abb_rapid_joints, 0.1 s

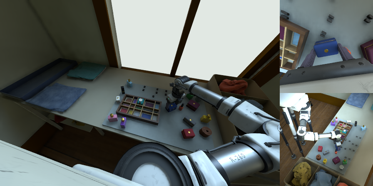R joints 68 98 -101 112 -86 77 4, 690 -103 54, 0 1 -100, 63 -78 -1, 71. Torso joints 611. Base. Camera 247 21 622, 65 18 -74, 26 -97 0
MoveAbsJ [67.6,98.1,-100.7,111.6,-86.0,76.9,3.8], vmax, fine, tool0;
g_MoveTo 71.0;
Set_torso [611.0];
Set_base [0.0,0.0,0.0];

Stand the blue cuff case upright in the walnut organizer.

MoveAbsJ [67.7,98.3,-100.4,111.6,-85.7,77.1,3.8], vmax, fine, tool0;
g_MoveTo 61.4;
